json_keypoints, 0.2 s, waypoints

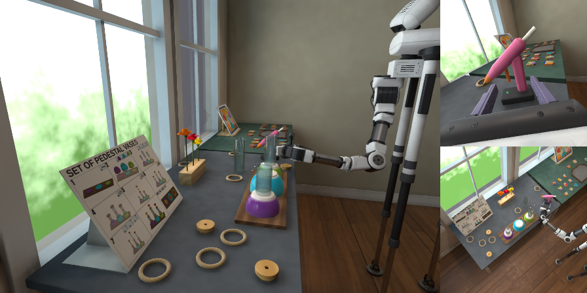R 746 181 877, 64 -76 -10, -76 -65 1, 69. Base. Camera 411 1588 1255, 43 -87 -26, -90 -44 0
{"arm": {"points": [668.6, 271.8, 888.7, 779.6, 209.2, 876.7, 711.8, 151.9, 877.8]}, "base": [0.0, 0.0, 0.000]}

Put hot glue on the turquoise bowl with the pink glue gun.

{"arm": {"points": [670.2, 266.7, 879.0, 780.3, 202.1, 870.1, 711.5, 145.9, 870.0]}, "base": [0.2, 0.0, 0.000]}
